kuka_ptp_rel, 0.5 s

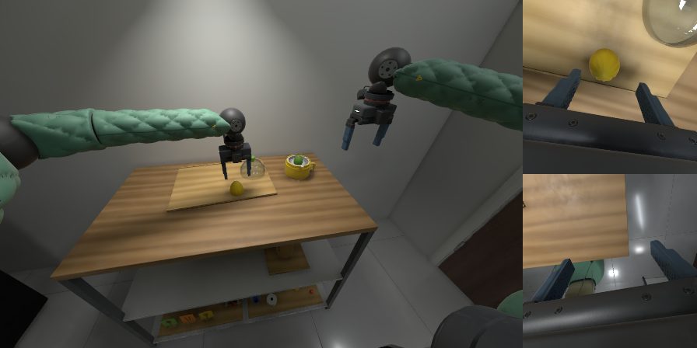R joints 135 80 -114 122 -73 103 -138, 563 -471 248, 0 0 -100, 0 -100 0, 110. L joints 100 22 -97 102 -82 85 -101, 716 -80 96, 0 -1 -100, 0 -100 1, 80. Torso joints 462. Camera 146 -26 488, 79 -21 -57, -26 -97 0

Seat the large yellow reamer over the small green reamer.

L: PTP_REL {A1 -0.64, A2 0.71, A3 -0.41, A4 0.72, A5 -0.79, A6 -0.49, A7 0.03}
